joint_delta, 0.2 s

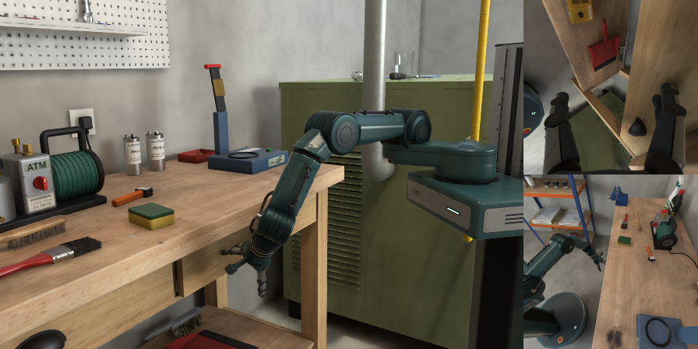R joints 39 -63 78 69 -56 55 118, 573 -78 732, 21 -65 -73, 55 -54 64, 106, tips 0 -64 122, 10 69 120, -10 63 123. Torso joints 637. Camera 699 931 1203, -17 -96 -22, -98 18 -2

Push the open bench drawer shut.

R498517506486494496488500t500501499i500500500m500501500
